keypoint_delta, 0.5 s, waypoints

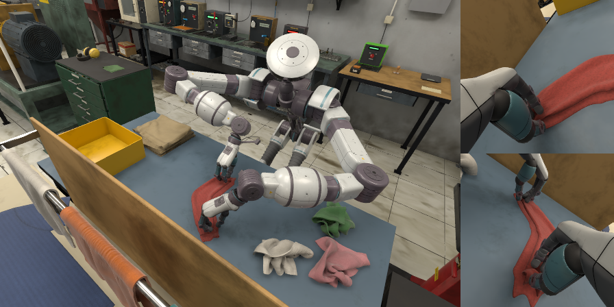R 23 792 845, -1 100 -3, -63 -3 -78, 13, tips 21 41 153, 30 75 155, 6 75 155. L -22 794 574, -2 100 0, 98 2 21, 13, tips 21 -41 153, 30 -74 155, 6 -75 154. Base. Camera 825, 3 61 79, 100 -5 0

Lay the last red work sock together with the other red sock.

R501495501503499504495499495t500496500i500503500m500504500 L500493500508501502492501498t500504500i500496500m500496500 B500500500
